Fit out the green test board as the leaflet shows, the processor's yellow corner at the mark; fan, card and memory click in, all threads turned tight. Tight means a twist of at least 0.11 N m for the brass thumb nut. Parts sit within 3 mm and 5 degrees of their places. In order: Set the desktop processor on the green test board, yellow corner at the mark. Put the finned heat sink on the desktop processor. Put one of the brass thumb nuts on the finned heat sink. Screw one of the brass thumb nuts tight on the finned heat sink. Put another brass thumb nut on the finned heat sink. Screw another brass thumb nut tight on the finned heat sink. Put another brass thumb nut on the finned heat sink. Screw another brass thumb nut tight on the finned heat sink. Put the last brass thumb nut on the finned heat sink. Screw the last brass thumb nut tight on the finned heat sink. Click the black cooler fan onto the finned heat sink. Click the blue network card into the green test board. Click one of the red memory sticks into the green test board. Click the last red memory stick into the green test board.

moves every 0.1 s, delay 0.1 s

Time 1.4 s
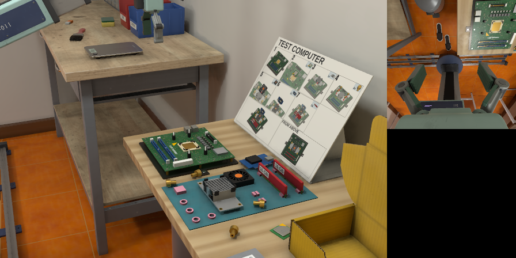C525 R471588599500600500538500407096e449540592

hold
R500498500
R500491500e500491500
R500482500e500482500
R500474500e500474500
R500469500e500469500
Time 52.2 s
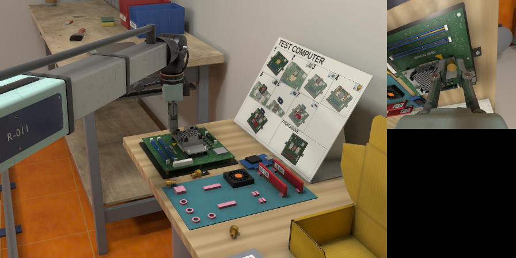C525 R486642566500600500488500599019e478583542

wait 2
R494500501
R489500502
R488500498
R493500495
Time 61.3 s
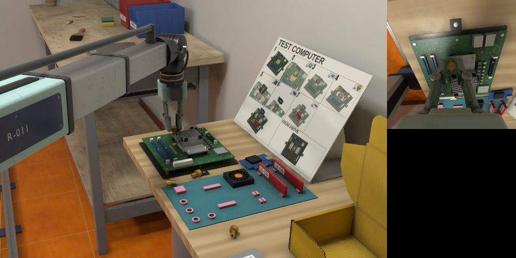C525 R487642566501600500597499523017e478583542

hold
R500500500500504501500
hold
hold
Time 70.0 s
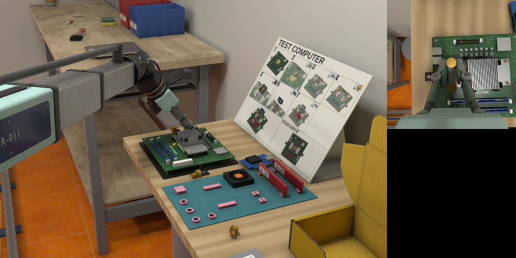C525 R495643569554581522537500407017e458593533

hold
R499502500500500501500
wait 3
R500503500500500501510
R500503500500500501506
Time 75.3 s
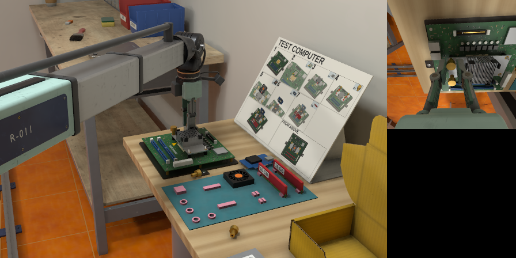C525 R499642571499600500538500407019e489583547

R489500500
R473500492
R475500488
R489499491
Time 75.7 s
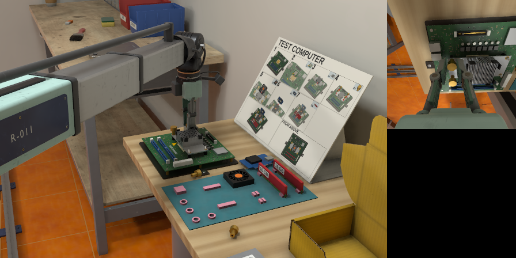C525 R496642570500600500537500407019e488583548

R512500500
R527500508
R525500512
R511500509
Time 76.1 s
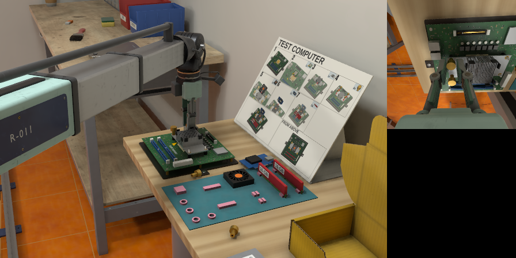C525 R499642571500600500538500407019e489583547

R489500500
R473500492
R475500488
R489500491
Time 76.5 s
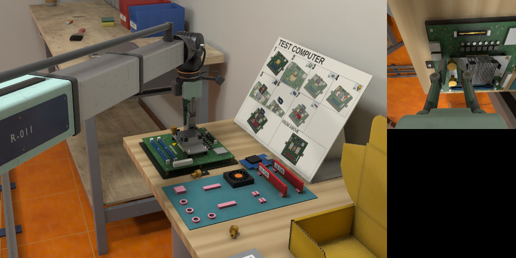C525 R496642570500600500537500407020e488583548

R512500500
R527500508
R525500512
R511500509
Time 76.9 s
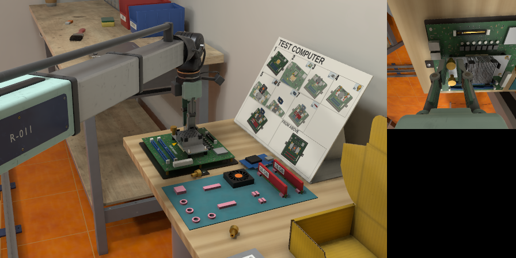C525 R499642571500600500538500407019e489583547

R489500500
R473500492
R475500488
R489500491
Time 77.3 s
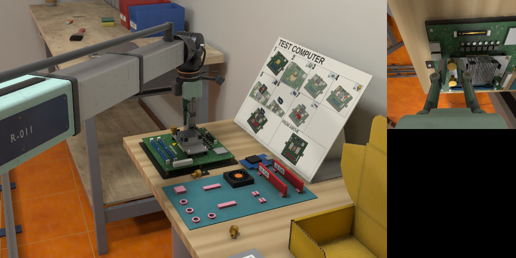C525 R495642570500600500537500407019e486583547

R512500500
R527500508
R525500512
R511500509
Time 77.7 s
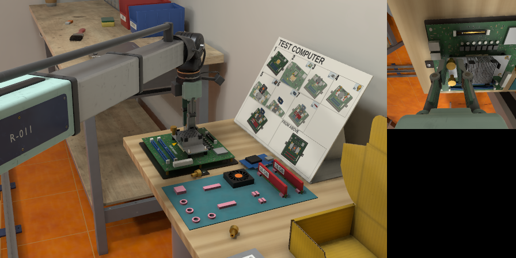C525 R500642571500600500537500407019e491583548

R489500500
R473500492
R474500488
R489500490
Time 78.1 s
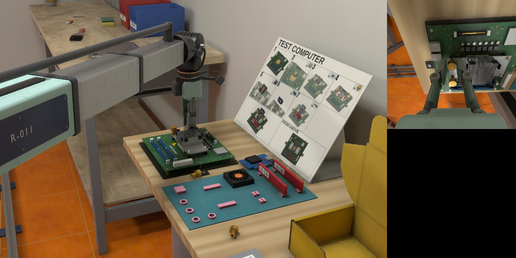C525 R496642570500600499537499407019e488583548

R512500500
R527500508
R526500512
R512500510
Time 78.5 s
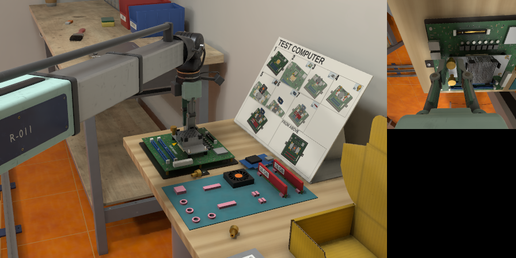C525 R499642571500600500538500407019e488583547

R489500501
R473500492
R474500488
R488500490
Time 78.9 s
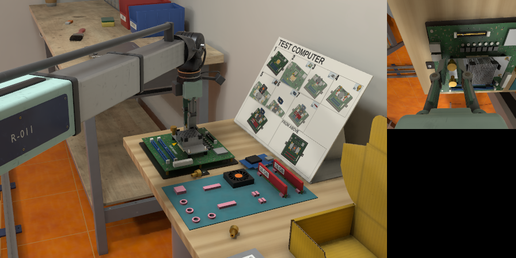C525 R497642570500600500537500407020e489583548

R511500499
R526500508
R523500511
R510500509
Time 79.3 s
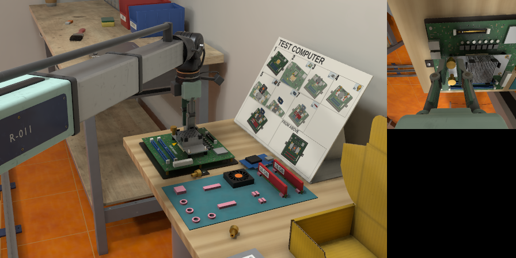C525 R500642571500600500537500407019e491583548

R495500501
R489500496
R491500495
R495500497
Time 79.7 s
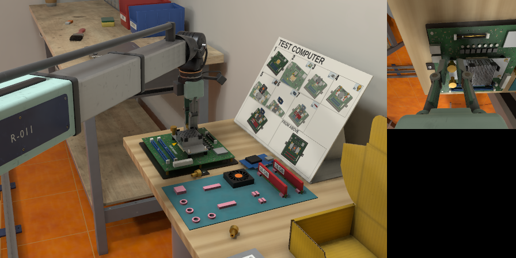C525 R499642571500600500537500407019e490583548

hold
hold
R500500500500500500481
hold
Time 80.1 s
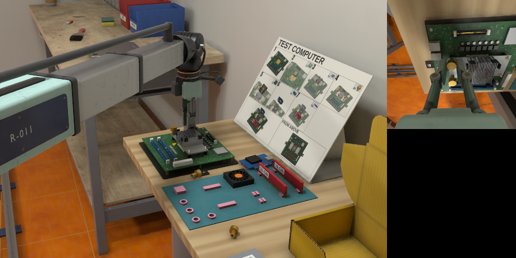C525 R498642571500600500537500407018e488583548

hold
hold
R500500500500504500500
R500500500500523500500
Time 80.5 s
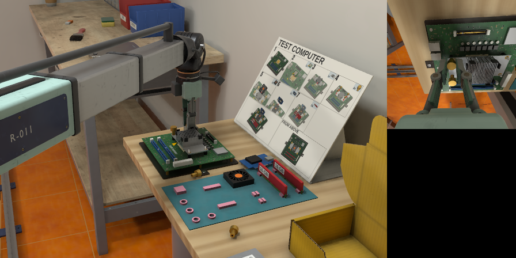C525 R498642571500600500537500407017e488583548

R500500500500545500500
R500500500500561500500
R500500500500567500500
R500500500500568500500
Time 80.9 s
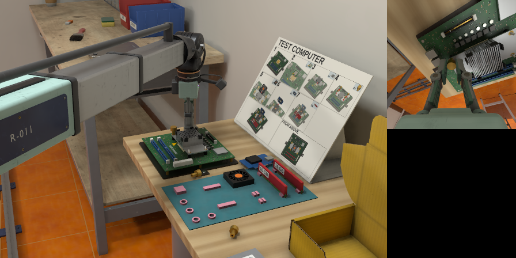C525 R498642571500600500475500403017e488583548

R500500500500569500500
R500500500500569500500
R500500500500565500500
R500500500500545500500
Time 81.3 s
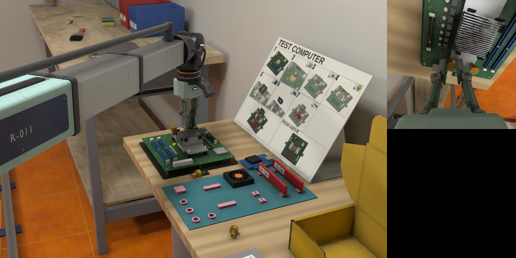C525 R498642571500600500416500445017e489583548

R500500500500523500500
hold
hold
hold
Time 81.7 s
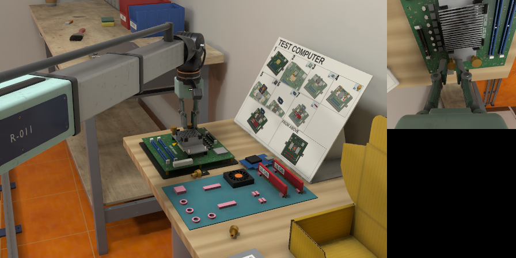C525 R498642571500600500404500472016e489583548

R500500500500500500510
R500500500500500500506
hold
hold
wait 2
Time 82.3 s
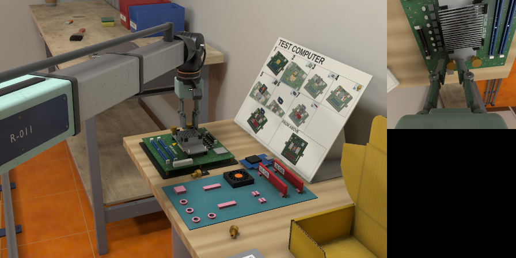C525 R498642571500600500404500472023e489583547

R500493500
R500486499
R502477493499495500500
R504474483498488501508
R508479465496476502500
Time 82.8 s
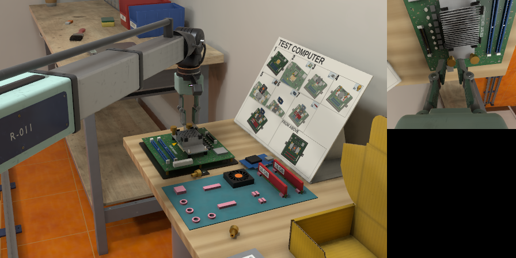C525 R498638570500600500404500470023e489579547

R512488448494465504500
R515497434493456505500
R516502428492451507500
R517503425492449508500
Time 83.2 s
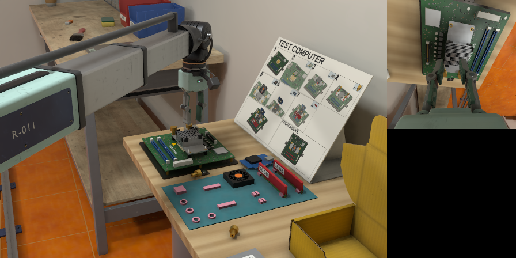C525 R502633551497600492427492432031e494575530

R517504425492449510500
R517504424493449511500
R517504424493449513500
R517504424494449515500
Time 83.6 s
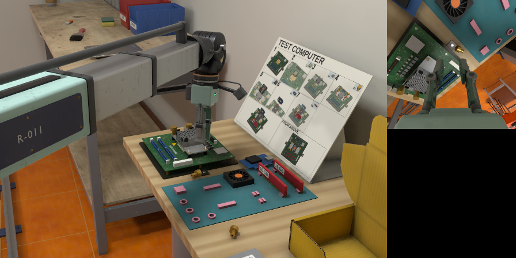C525 R508634524494598480483479404031e500577511

R518504425494450516500
R518505425494450517500
R517506425494451518500
R516509425495452520500
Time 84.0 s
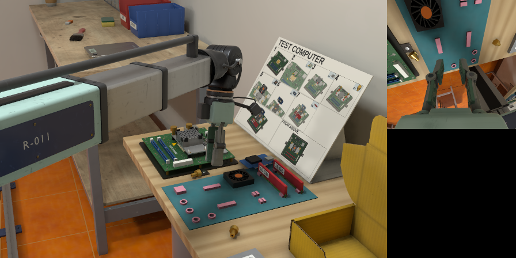C525 R515636496491594469546476414031e506580492

R517512427495453521500
R516517433496457521500
R514521441497462519500
R510520458498473514500
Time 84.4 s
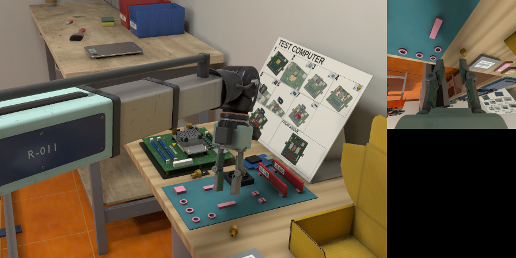C525 R520640471488590458588490454031e512587474

R506517474498483509500
R503510489499492504500
R501505496
hold
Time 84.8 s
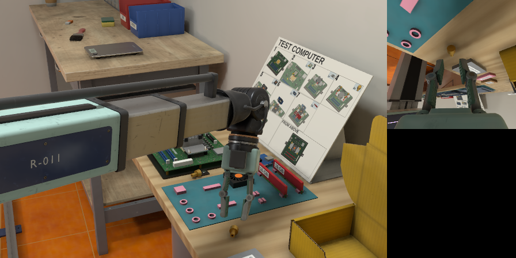C525 R522646462487588454596500473031e513592470

hold
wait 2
R500502500
R500505501
R500510501
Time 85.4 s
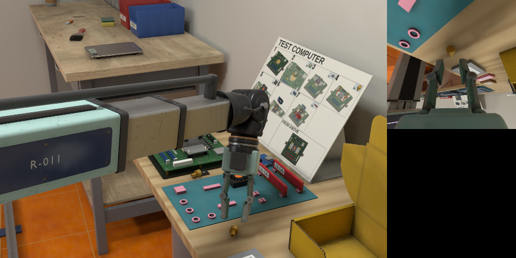C525 R522646462487588454596500473031e513592470

R500514501501499500500
R500516500
R500516500
R500512500
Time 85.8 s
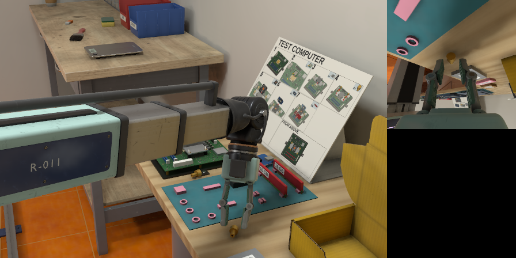C525 R522651462488588454597500474031e513595470

R500507501
R500503501
hold
R500500500500500499469
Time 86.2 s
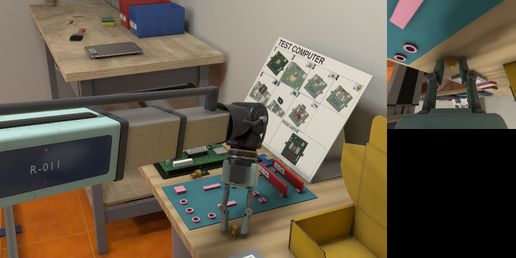C525 R522654462488588454597500474031e513598470

hold
hold
hold
hold
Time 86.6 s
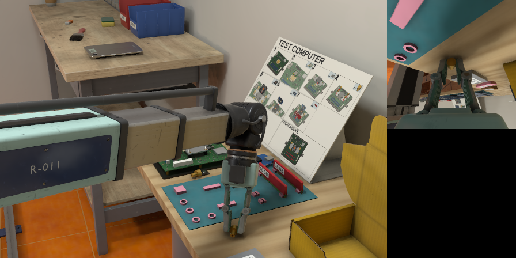C525 R522654462488588454597499474017e512598470

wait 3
R499494502501500501500
R499487506504500501500
R497478519512498501500
R494473534520497502500
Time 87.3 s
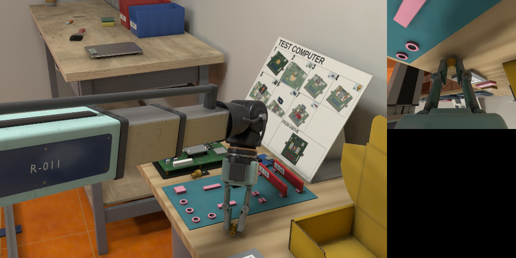C525 R522652463488589456597500474017e513596470

R491474551529495502500
R489480562536494502500
R488486569541493501500
R488490571543492500500
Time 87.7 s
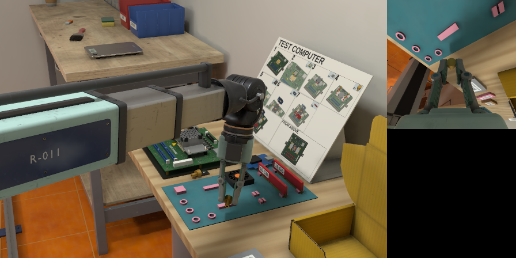C525 R520643478487598484598509481017e510584469

R488492572543492499500
R488493571543493498500
R488494571543493497500
R489493571543494496500
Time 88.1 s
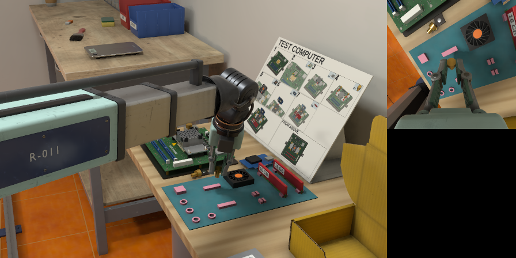C525 R515640504487594533599515497017e506584466

R489493570543495495500
R489494566541496495500
R491500555534497495500
R494506541526498496500
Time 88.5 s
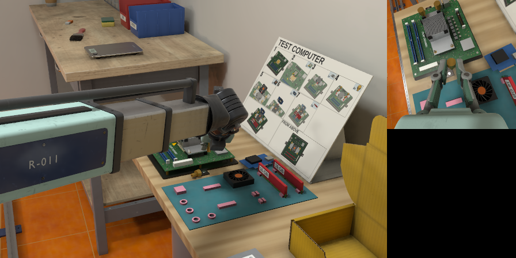C525 R511637529487566574599507511017e502595468

R497511524516499497500
R499511511
R500508503
R500504500
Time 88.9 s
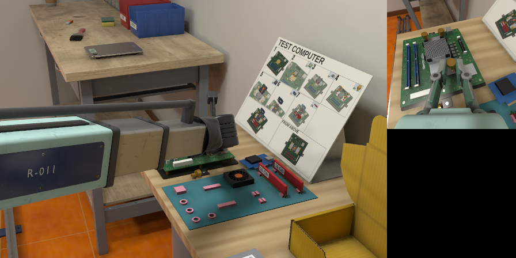C525 R509640540488547587599500513017e501606471

hold
hold
hold
R500501500
R500502500500501500500
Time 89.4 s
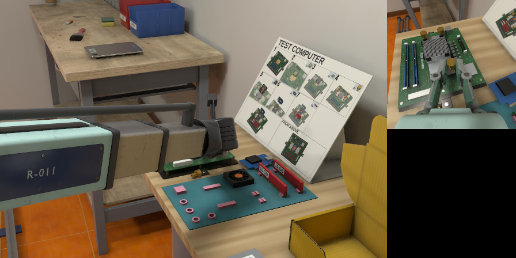C525 R509641540488547587599500513017e501607471

R500504500
R500506500
R501507500
R501507500
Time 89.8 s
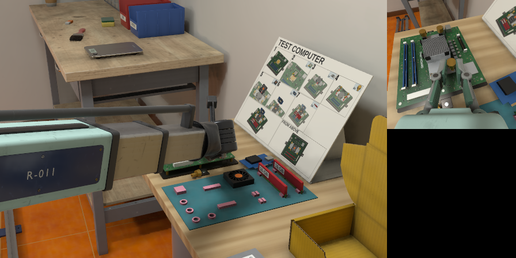C525 R509643540489547588599500512017e500608471

R500505500
R500503500
hold
R500503500499500500500
hold
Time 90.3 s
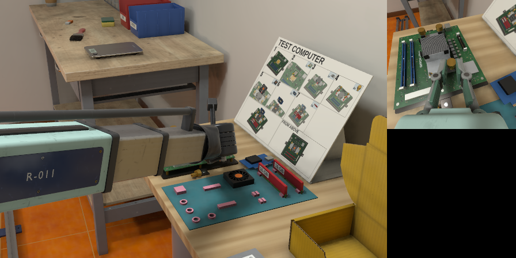C525 R509644540489546588599500512017e501610471

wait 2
R500503500499500500510
R500503500499500500506
hold
R500501500
R500499500497500499500
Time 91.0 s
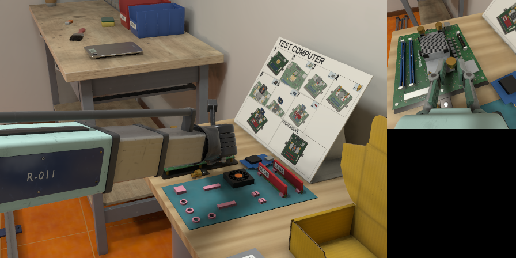C525 R509645540489547588599500512023e501610471

R500499500493500499500
R499498501485500498500
R499497502476500497500
R499497503469500496500
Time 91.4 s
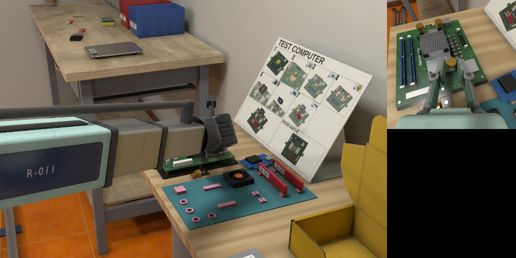C525 R509644540490557582599500512023e500607473

R500496503464500496500
R501497503462500495500
R501497504461500495500
R501498504462500494500
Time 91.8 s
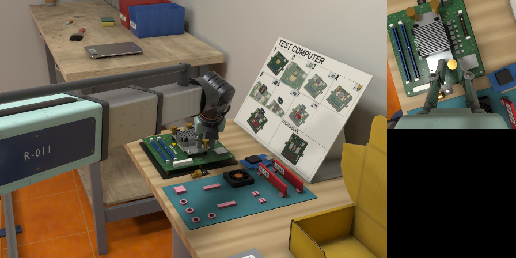C525 R509643541494589545599500513023e499589495

R501498504463501495500
R500499503468500496500
R500499503475500497500
R499500502484489497496
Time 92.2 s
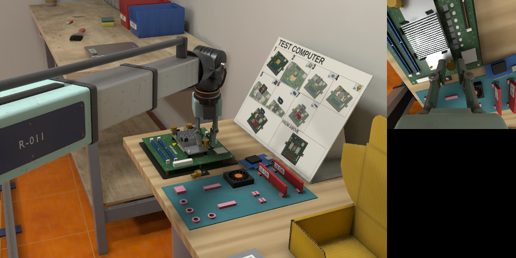C525 R509642542499599510599500512023e498584512

R499500501492471498500
R499500500497465499500
R500500500499475500500
hold
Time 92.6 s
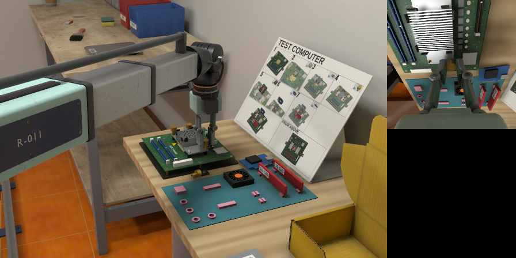C525 R509642543500600500590500543019e497583521

hold
hold
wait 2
R499500506
R497500511
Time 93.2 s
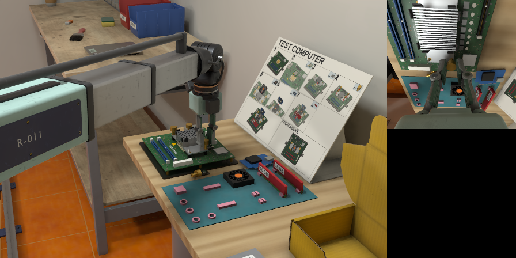C525 R509642543500600500589500545019e497583521

R494500511
R493500505
R500500489
R509500476
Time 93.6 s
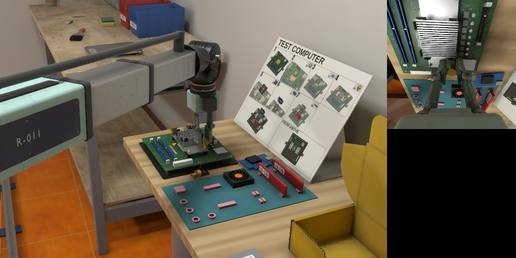C525 R507642546501600500589500545019e496583524

R513500477
R510500489
R499500512
R489501526
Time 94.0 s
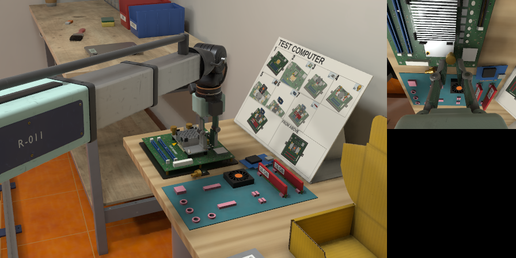C525 R511642540500600500589500545019e499583518

R486500525
R490500510
R501500488
R510500473
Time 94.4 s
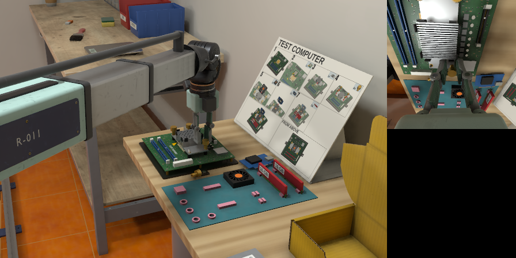C525 R507642546500600500589500545019e496583524

R514500476
R510500489
R499500512
R489500526
